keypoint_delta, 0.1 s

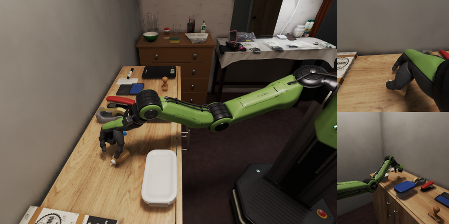R -206 458 355, -23 89 -39, -86 0 50, 25, tips 15 18 125, 15 74 125, 6 43 74, -10 40 66. Camera 1327, -2 64 77, 100 3 0

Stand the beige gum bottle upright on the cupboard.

R500512500495498500503499496t500500500i500500500m499500500r500500500
